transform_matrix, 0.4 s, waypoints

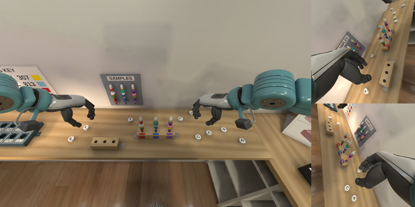R 416 -178 186, 0 0 -100, 78 63 0, 29, tips 15 25 124, 24 69 125, 7 69 125. L 410 264 187, 0 0 -100, -82 58 0, 30, tips 15 -24 125, 24 -69 125, 6 -69 125. Base. Head 0 45. Camera 135 0 548, 71 0 -71, 0 -100 0
right matrix: -0.629 0.778 0.003 0.416 0.778 0.629 0.003 -0.178 0.001 0.004 -1.000 0.186; gripper: 0.029; thumb: 0.015 0.025 0.124; index: 0.024 0.069 0.125; middle: 0.007 0.069 0.125
left matrix: -0.578 -0.816 0.000 0.410 -0.816 0.578 0.001 0.264 -0.001 0.001 -1.000 0.187; gripper: 0.030; thumb: 0.015 -0.024 0.125; index: 0.024 -0.069 0.125; middle: 0.006 -0.069 0.125
base: 0.000 0.000 0.000
head: 0.000 0.785

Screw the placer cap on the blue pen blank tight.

right matrix: -0.573 0.820 0.002 0.408 0.820 0.573 -0.006 -0.215 -0.006 -0.002 -1.000 0.188; middle: 0.007 0.068 0.125
left matrix: -0.578 -0.816 0.000 0.410 -0.816 0.578 0.003 0.264 -0.002 0.001 -1.000 0.187; thumb: 0.016 -0.024 0.125
